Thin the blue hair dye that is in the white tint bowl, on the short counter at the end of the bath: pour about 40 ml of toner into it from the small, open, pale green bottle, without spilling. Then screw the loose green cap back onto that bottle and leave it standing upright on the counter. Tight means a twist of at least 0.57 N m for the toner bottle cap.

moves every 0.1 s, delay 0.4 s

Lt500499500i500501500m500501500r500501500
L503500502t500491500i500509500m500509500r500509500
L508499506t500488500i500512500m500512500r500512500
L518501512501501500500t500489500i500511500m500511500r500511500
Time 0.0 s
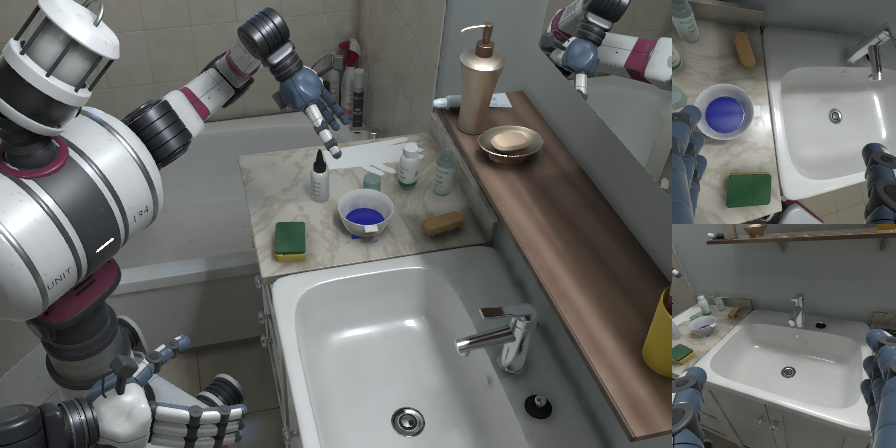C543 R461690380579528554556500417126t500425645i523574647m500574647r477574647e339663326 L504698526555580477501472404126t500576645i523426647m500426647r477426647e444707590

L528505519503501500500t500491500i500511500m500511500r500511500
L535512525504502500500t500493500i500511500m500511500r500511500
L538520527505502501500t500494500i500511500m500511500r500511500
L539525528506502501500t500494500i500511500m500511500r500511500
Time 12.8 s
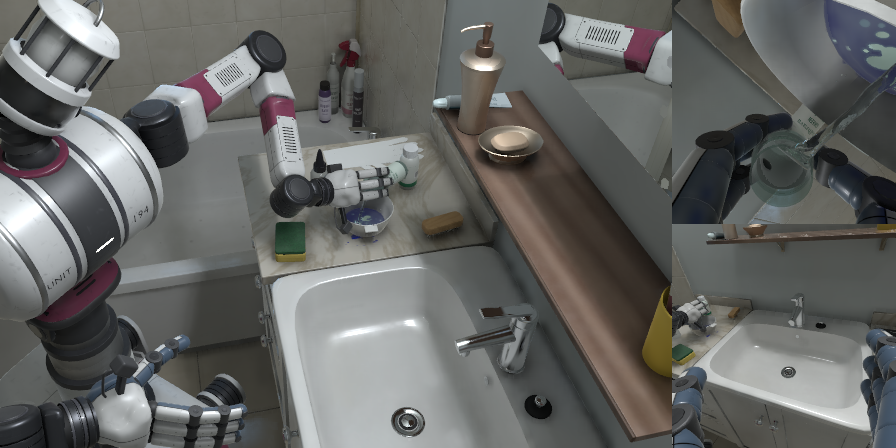C543 R461690380579528554556500417126t500425645i523574647m500574647r477574647e339663326 L529747549581528552443560556032t500525643i523497645m500475646r477483647e462692585

hold
hold
hold
hold
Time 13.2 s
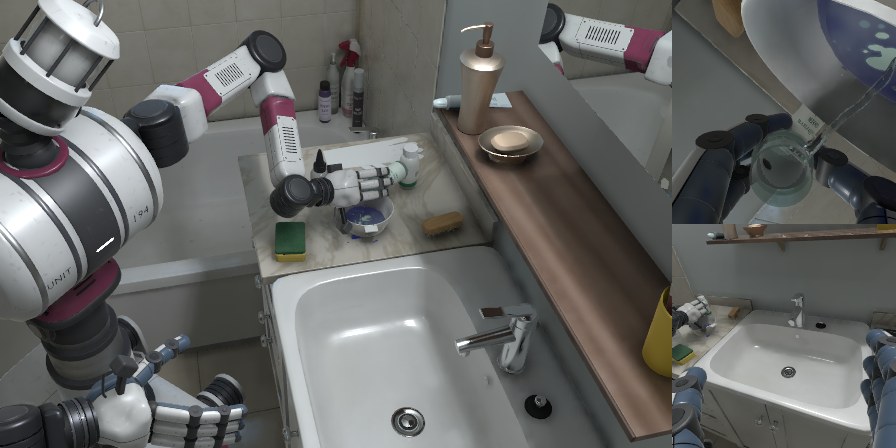C543 R461690380579528554556500417126t500425645i523574647m500574647r477574647e339663326 L529747549581528552443560556032t500525643i523497645m500475646r477483647e462692585

hold
hold
L500500500499500501500
L501500500497500503500
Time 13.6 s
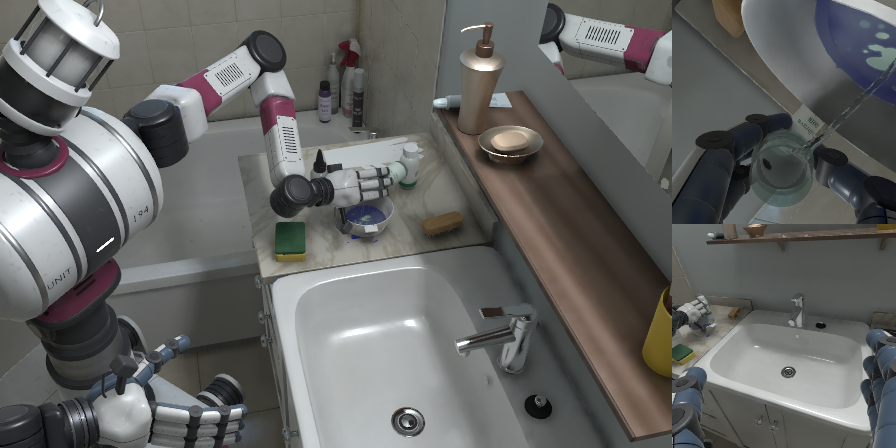C543 R461690380579528554556500417126t500425645i523574647m500574647r477574647e339663326 L529747549581528552443560556032t500525643i523497645m500475646r477483647e462692585

L501499501494500506500
L501498502492500508500
L501497502489500509500
L501496502488500511500
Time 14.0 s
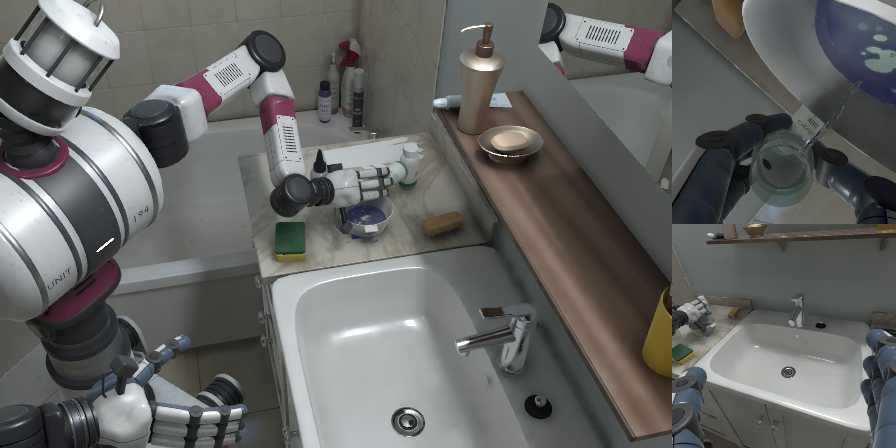C543 R461690380579528554556500417126t500425645i523574647m500574647r477574647e339663326 L530747549580529552442560555032t500525643i523497645m500475646r477483647e462692585

L501495502487500512500
L502494501487500511500
L502494501489500510500
L501495501490500509500
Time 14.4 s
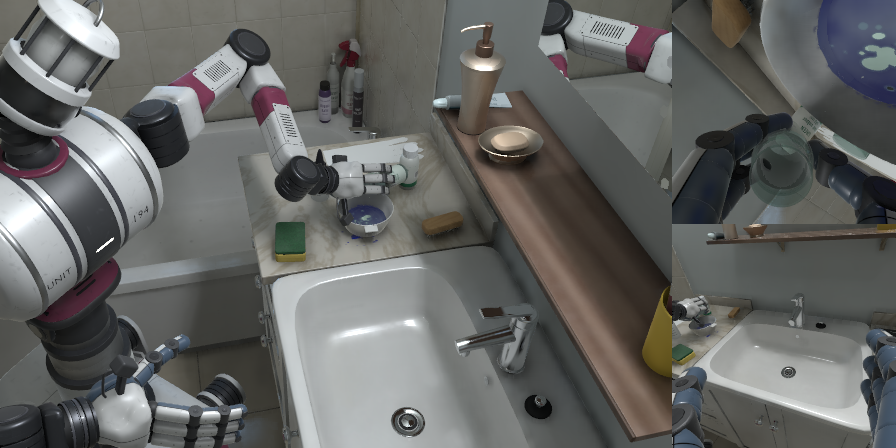C543 R461690380579528554556500417126t500425645i523574647m500574647r477574647e339663326 L530746550575546547435559547032t500525643i523497645m500475646r477483647e454693589

L501497501493500506500
L501498501496501503500
hold
L500499500499500501500
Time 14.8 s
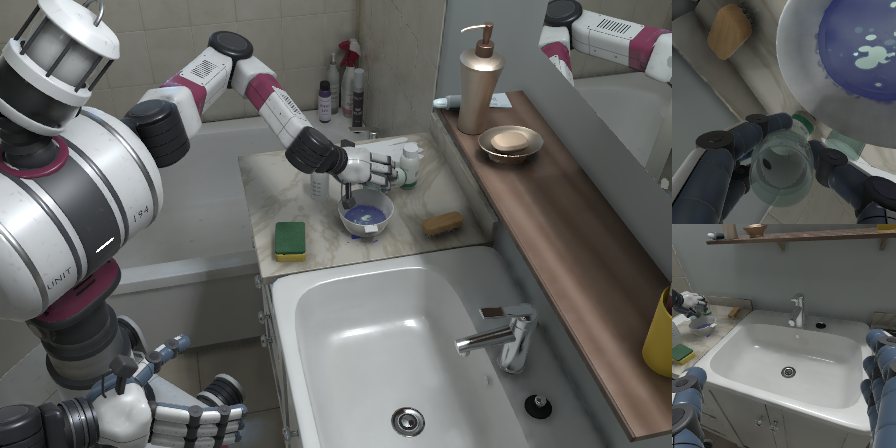C543 R461690380579528554556500417126t500425645i523574647m500574647r477574647e339663326 L530744550566565538425555537032t500525643i523497645m500475646r477483647e446695591

hold
hold
hold
hold
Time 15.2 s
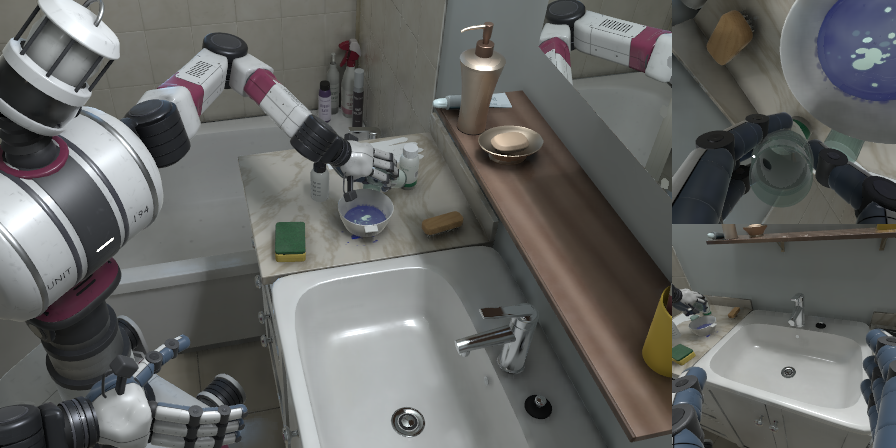C543 R461690380579528554556500417126t500425645i523574647m500574647r477574647e339663326 L531744550563570533423554535032t500525643i523497645m500475646r477483647e443696592

hold
hold
hold
R502502505500499500500t500503500i500497500m500497500r500497500 L500499501499500501500
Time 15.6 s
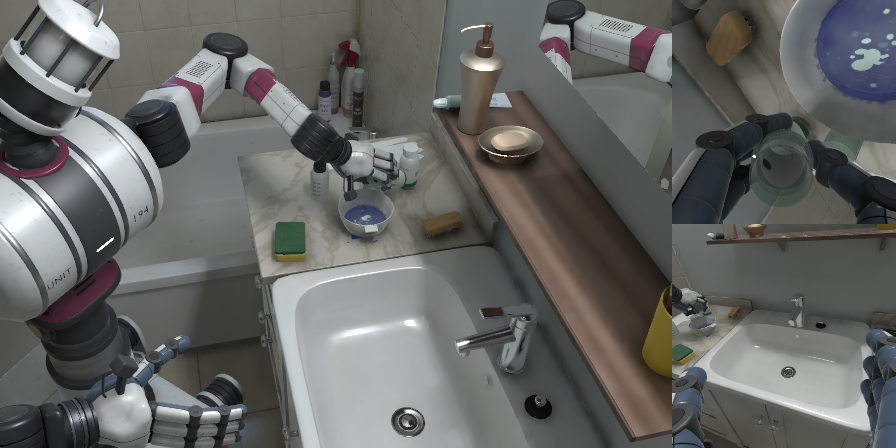C543 R461690380579528554556500417126t500425645i523574647m500574647r477574647e339663326 L531744550563570533422553534032t500525643i523497645m500475646r477483647e443696592

R504506512500497500500t500511500i500489500m500489500r500489500 L501497501497500503500
R507511522500495500500t500512500i500488500m500488500r500488500 L502494502494500507500
R511516532500494500500t500510499i500489499m500489499r500489499 L501489501491500510500
R514520539500492500500t500507499i500490499m500490499r500490499 L498478497489500512500
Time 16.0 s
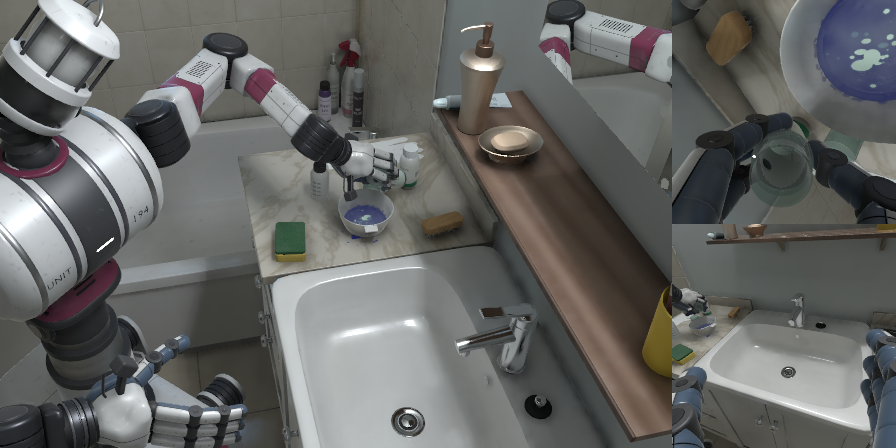C543 R461690380579528554556500417126t500425645i523574647m500574647r477574647e339663326 L531744550563570533422553534032t500525643i523497645m500475646r477483647e443696592

R515521543501491500500t500506500i500489500m500489500r500489500 L493467491487501513500
R515522544501491500500t500506500i500488500m500488500r500488500 L486461483487502513500
R514522545501490500500t500507500i500487500m500487500r500487500 L480461477487502512500
R515523546501490499500t500508500i500489500m500489500r500489500 L474471469488502512500
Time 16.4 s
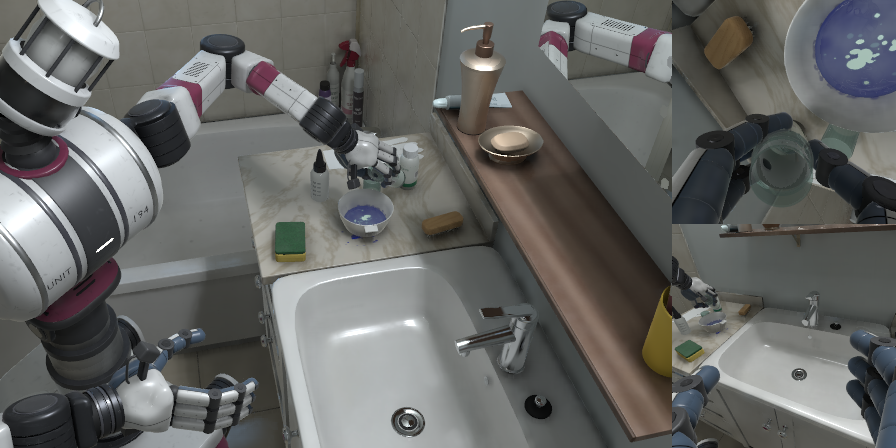C543 R465696391575529560563500422105t500437645i523560647m500560647r477560647e348663325 L530740550554580526417547529032t500525643i523497645m500475646r477483647e443697592

R516523545501491499500t500509499i500495500m500495500r500495500 L470483463488502513500
R515523545501491499500t500509499i500497500m500497500r500497500 L467493461489501513500
R515522545501491499500t500510500i500498500m500498500r500498500 L466500461489501512500
R515522546501491499500t500502500i500497500m500497500r500497500 L468508464488502512500
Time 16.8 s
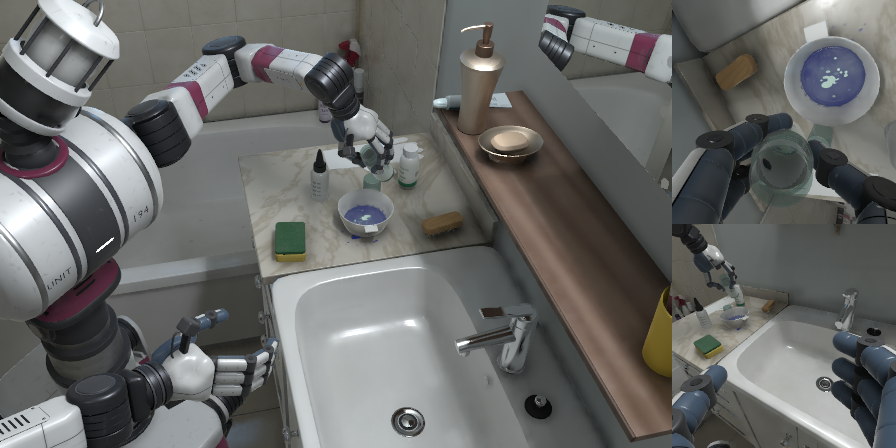C543 R471705411565528570573501432084t500444645i523546646m500546646r477546646e369668323 L523725542539592507410537523032t500525643i523497645m500475646r477483647e446697591

R516522545500491500500t500513499i500491499m500491499r500491499 L473516469488502512500
R516523545500491500500t500504500i500499500m500499500r500499500 L482525479490501511500
R516523546501490499500t500511499i500496500m500496500r500496500 L489532488491501510500
R516523546501491499500t500499500i500504500m500504500r500504500 L495534495493501508500
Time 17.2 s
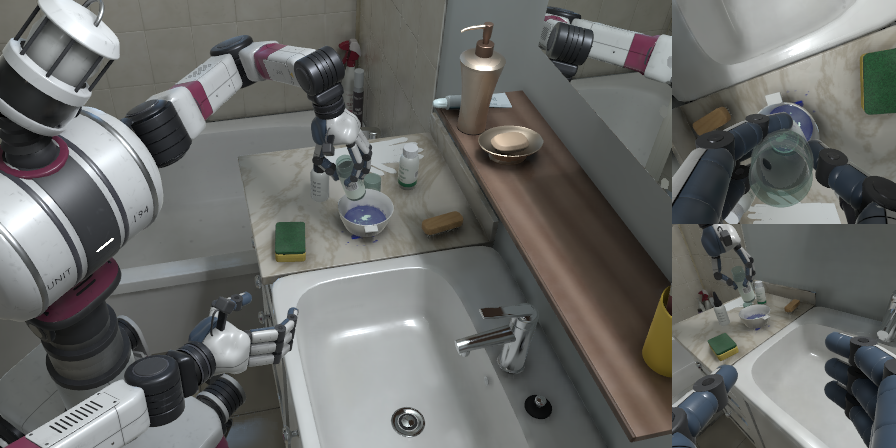C543 R478715431555527579582501443071t500453645i523541647m500541647r477541647e390677327 L509723525523597491405524520032t500525643i523497645m500475646r477483647e451696590

R516523545501491500500i500503500m500503500r500503500 L499532499494501506500
R516523545500491500500 L500528501495501504500
R516523545500491499500 L500525501496500503500
R515523545501491499500 L500521501497500503500
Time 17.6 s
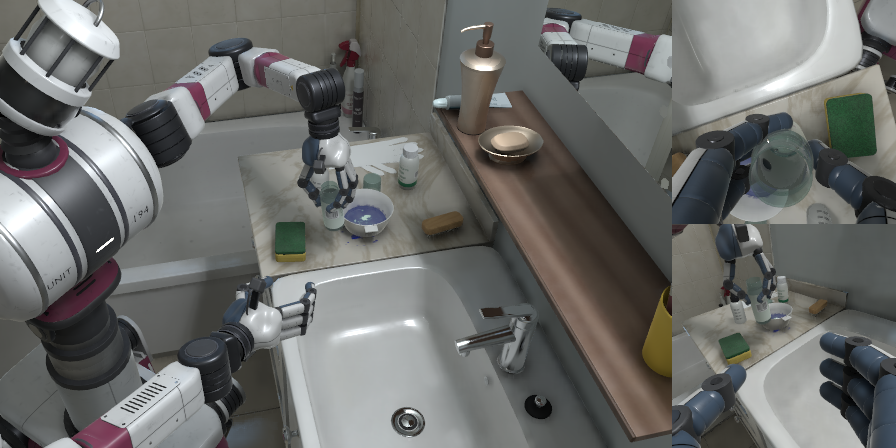C543 R484724450543525587589501455059t500460645i523537646m500537646r477537646e409688338 L502734517507597477403512520032t500525643i523497645m500475646r477483647e450697590

R515523545501491499500e522533544 L500517501498500503500
R515521542501492499500 L500512500498500502500t500470487i500513493m500518494r500519492
R513519536501493500500 L500509500t500476491i500510495m500515496r500516494
R509514526500495500500 L500506500t500477492i500509495m500514496r500515494
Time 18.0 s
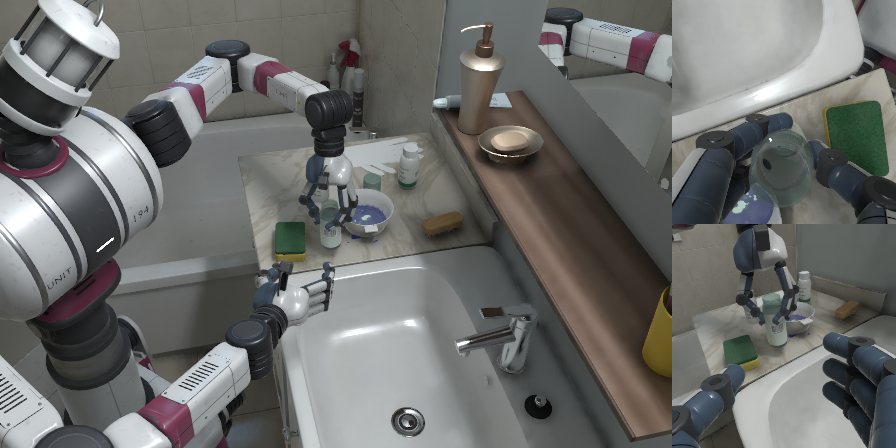C543 R490734470531524592595501468064t500458645i523540646m500540646r477540646e424700353 L502745517501596471402507520032t500525643i523497645m500475646r477483647e446699591

R506508516 L500504500
R503504507500500499500
R500501501500500500500
R500500500 Li500510495
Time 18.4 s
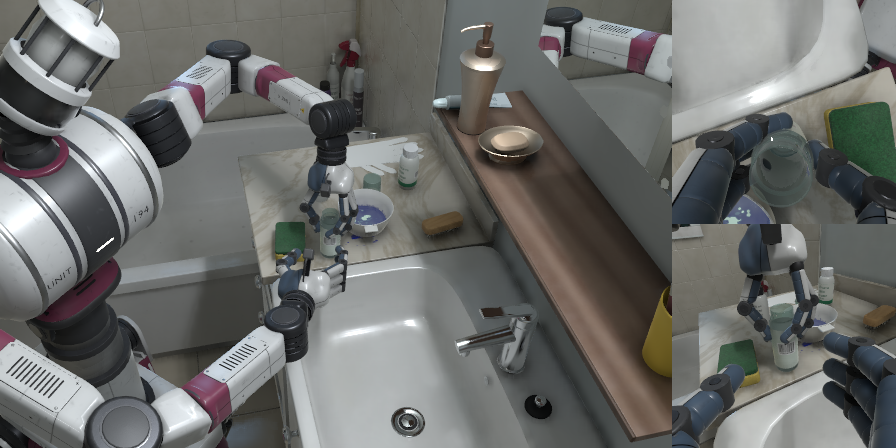C543 R496742487519522596598501480065t500458645i523540646m500540646r477540646e432713372 L502751517498595469402505520032t500525643i523497645m500475647r477483647e446699591

Lt500474489i500512494m500516495r500517493
R500500500 Lt500477491i500510495m500514496r500515494
Lt500476491i500511495m500515496r500516494
Lt500479493i500509496m500513497r500514495
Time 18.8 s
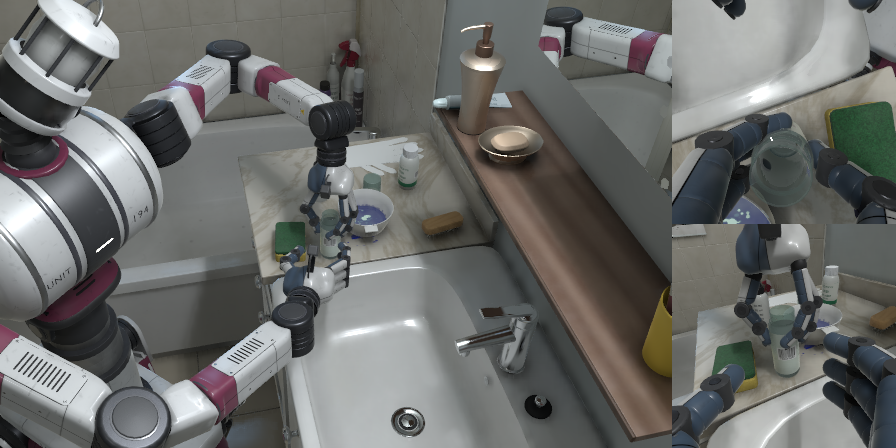C543 R497743490518522596598500481065t500458645i523540646m500540646r477540646e434714377 L502751517499595469402505520032t500525644i523497645m500475647r477483647e446699591

Lt500490497i500504498m500506498r500506498
Lt500501500i500500499m500499500r500499500
Lt500502500i500498500m500498500r500498500
Lt500503500i500497500m500498500r500497500
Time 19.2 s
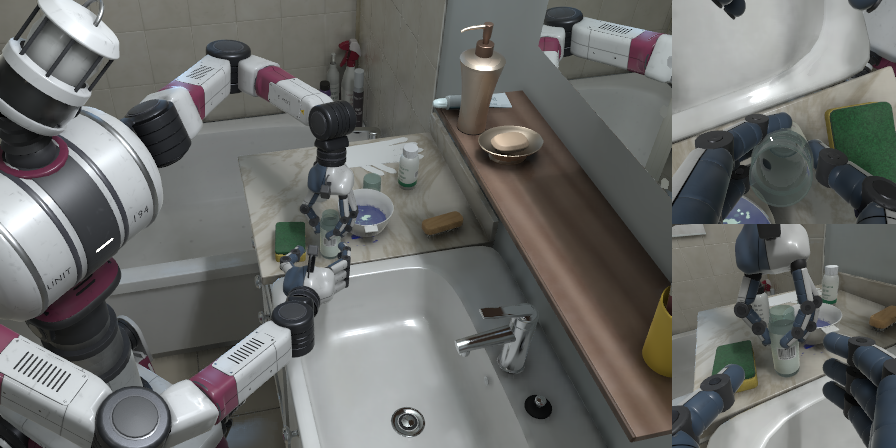C543 R497744490518523596598500481065t500458645i523540646m500540646r477540646e434714377 L502751517499595469402505520032t500525644i523497645m500475647r477483647e446699591

Lt500504500i500496500m500497500r500497500
Lt500511501i500485501m500491500r500486500
Lt500519501i500466500m500484500r500477499
Lt500516501i500472501r500481499
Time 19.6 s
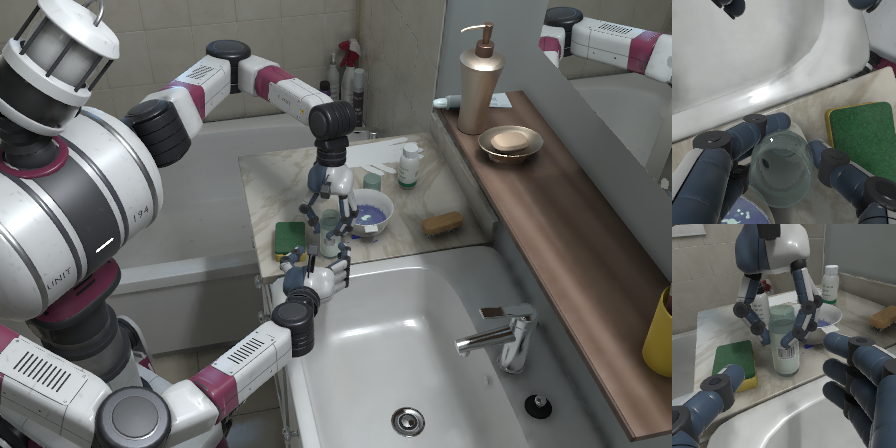C543 R497744490518523596598500481065t500458645i523540646m500540646r477540646e434714377 L502751517499595469402505520036t500527644i523496645m500473647r477481647e446699591

Lt500509500i500476500m500493500r500489499
Lt500502500i500489500m500499500
hold
hold
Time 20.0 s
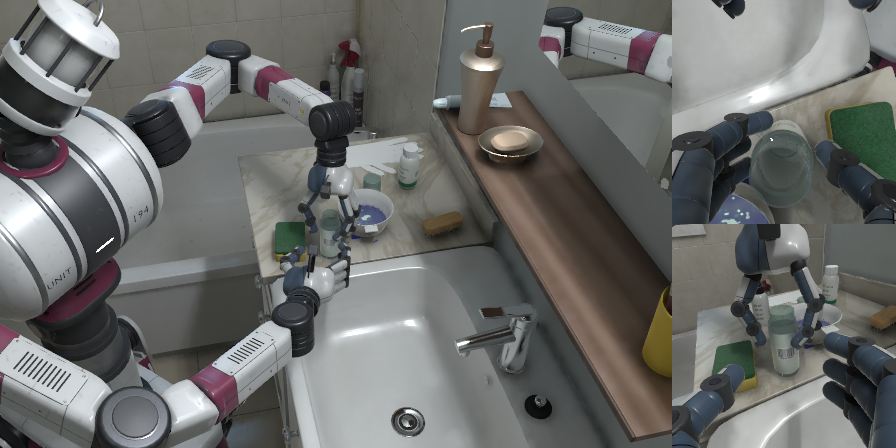C543 R497744490518523596598500481065t500458645i523540646m500540646r477540646e434714377 L502751517499595469402505520059t500539645i523475647m500462647r477465647e446699591

hold
hold
hold
hold
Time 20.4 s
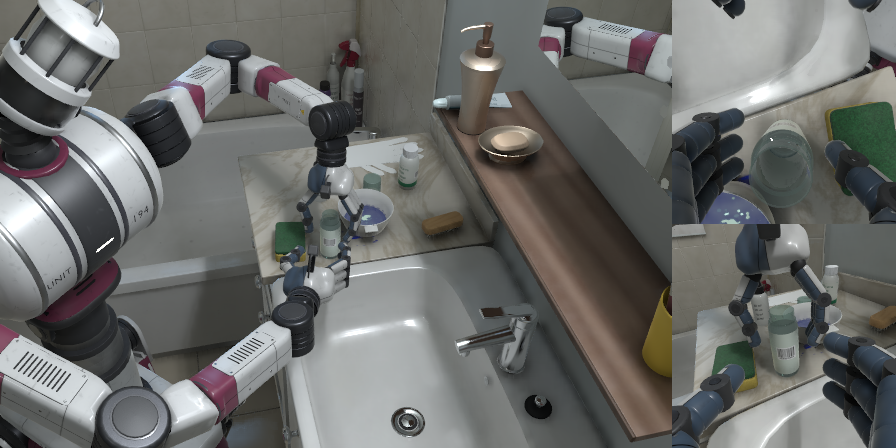C543 R497744490518523596598500481065t500458645i523540646m500540646r477540646e434714377 L502751517499595469402505520068t500544645i523459646m500458647r477458647e446699591

hold
hold
hold
hold
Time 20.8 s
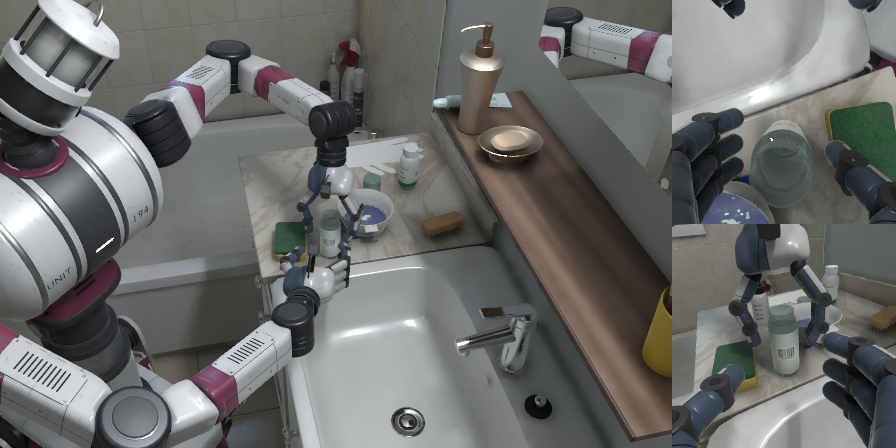C543 R497744490518523596598500481065t500458645i523540646m500540646r477540646e434714377 L502751517499595469402505520067t500543645i523459646m500458647r477458647e446699591

L500496501500499501500
L500489502500497501500
L500478503501494502500
L501468505501490503500
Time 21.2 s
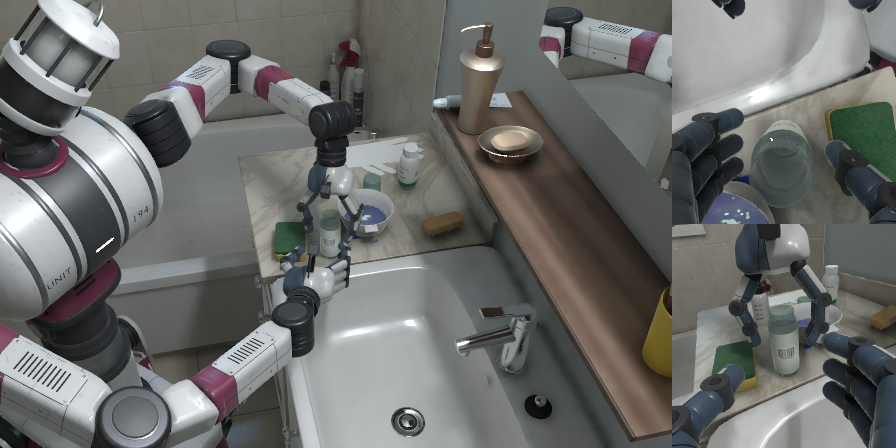C543 R497744490518523596598500481065t500458645i523540646m500540646r477540646e434714377 L502751517499595469402505520067t500543645i523459646m500458647r477458647e446699591

L503469508502484505500
L505476512503479506500
L507486517503473507500
L510493520503468508500
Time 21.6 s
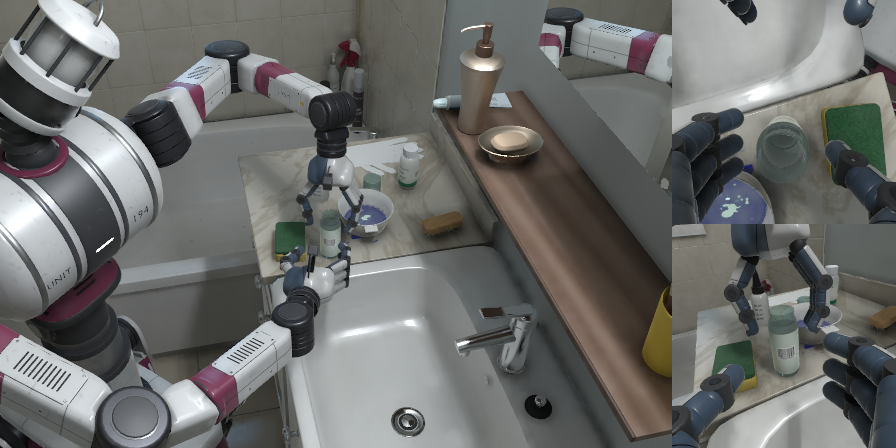C543 R497744490518523596598500481065t500458645i523540646m500540646r477540646e434714377 L502744518499595469401503514067t500543645i523459646m500458647r477458647e446699591

L511498523504466509500
L512499524504464510500
L512500524504463509500
L512500524505463508500
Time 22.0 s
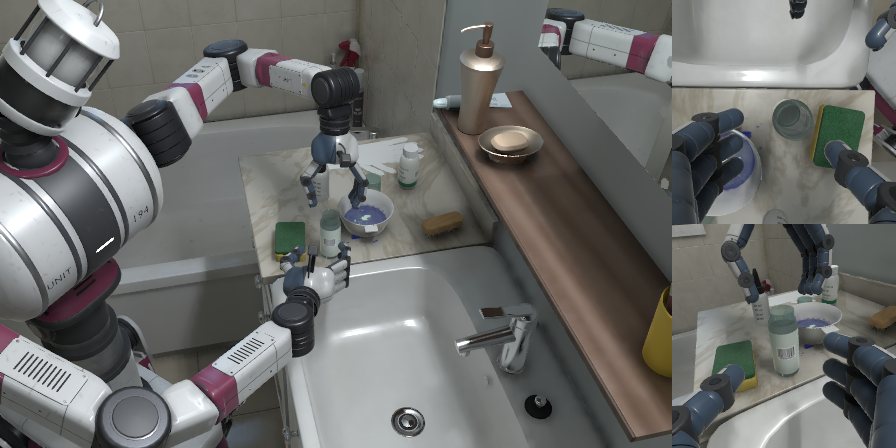C543 R497744490518523596598500481065t500458645i523540646m500540646r477540646e434714377 L504735524500596473402494479067t500543645i523459646m500458647r477458647e446699591

L512500524505463508500
L513500524504462508500
L513501524504462506500
L512501524504462505500
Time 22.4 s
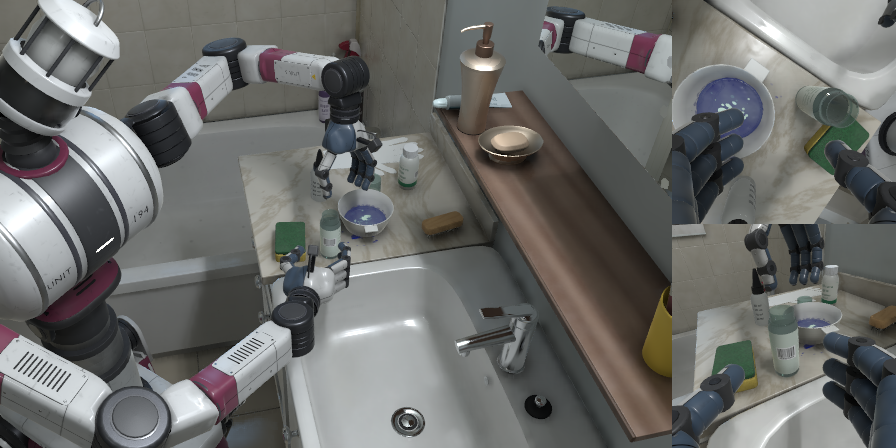C543 R497744490518523596598500481065t500458645i523540646m500540646r477540646e434714377 L510735535500598478429484432067t500543645i523459646m500458647r477458647e446698591

L512500524504462505500
L512500524504462505500e504494499
L512502522504463505500e503493500
L511505521505462505500
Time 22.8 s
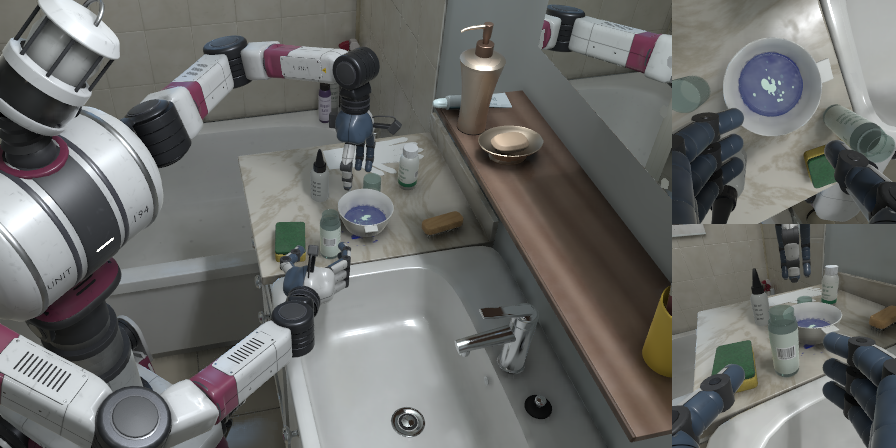C543 R497744490518523596598500481065t500458645i523540646m500540646r477540646e434714377 L515735545500599483478484404067t500543645i523459646m500458647r477458647e446697591

L510509520505462504500
L509514518504462503500
L508517516504463502500
L507519514504464501500
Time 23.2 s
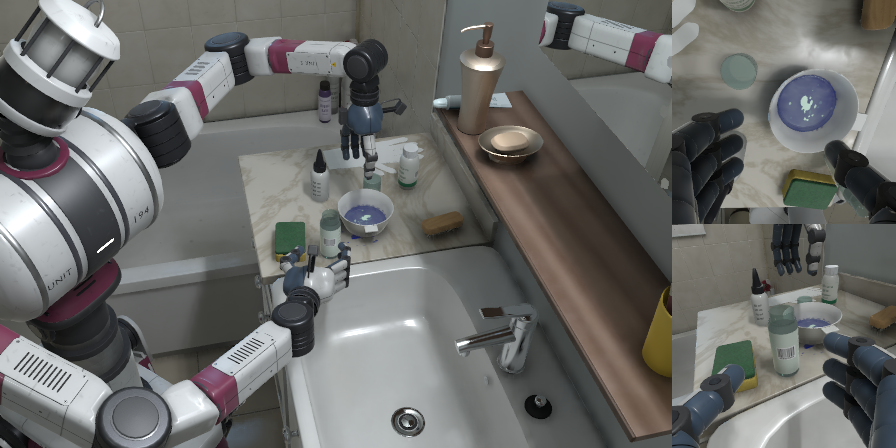C543 R497744490518523596598500481065t500458645i523540646m500540646r477540646e434714377 L520736555500599489534489407067t500543645i523459646m500458647r477458647e447695591

L506518512504467501500
L505516511503472501500
L504513508502477500500
L504510506502482500500
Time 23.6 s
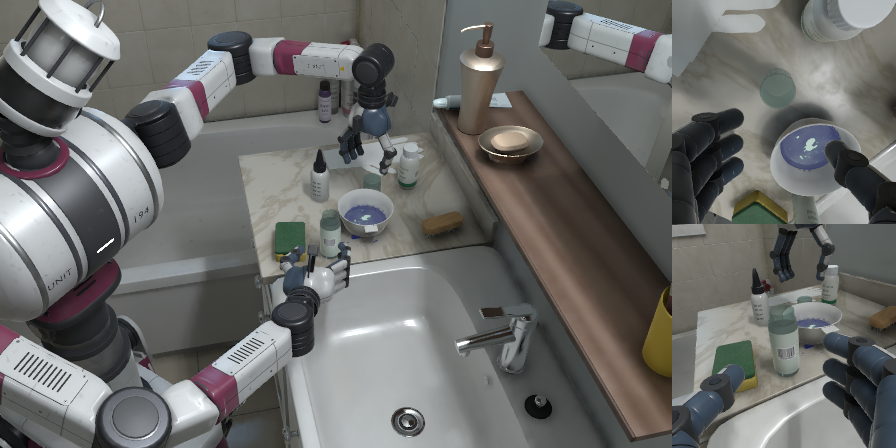C543 R497744490518523596598500481065t500458645i523540646m500540646r477540646e434714377 L524742563500600495579497439067t500543645i523459646m500458647r477458647e449694591

L502507505502487500500
L502505503501492500500
L501503502500496500500
hold
